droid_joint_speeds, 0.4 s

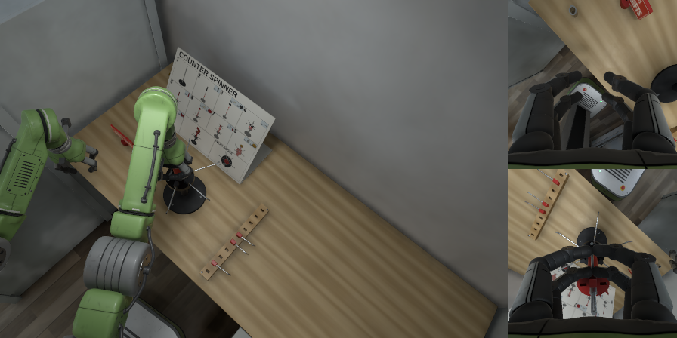R joints -24 37 40 35 105 165 8, 577 24 1121, -10 -5 -99, -51 86 1, 0, tips 18 -7 130, 18 7 130, -18 7 130, -18 -7 131. L joints 15 -14 57 67 129 133 -115, 485 314 986, 7 6 -100, 64 -77 0, 31, tips 18 24 147, 18 -23 147, -18 -24 147, -18 24 147. Torso joints 843. Base. Camera 354 -302 1938, 40 17 -90, 54 -84 8

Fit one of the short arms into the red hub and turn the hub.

[-0.04, 0.01, -0.08, 0.11, 0.14, -0.01, 1.08, 1.00, 0.000, 0.000, 0.000, 0.000, 0.000, 0.000, 0.000, 0.000, 0.002, 0.000, 0.000, 0.002, 0.00, 0.00, 0.00, 0.00, 0.00, 0.00, 0.00, 0.75, 0.000, 0.000, 0.000, 0.000, 0.000, 0.000, 0.000, 0.000, 0.000, 0.000, 0.000, 0.000, 0.000, 0.000, 0.000, 0.000]
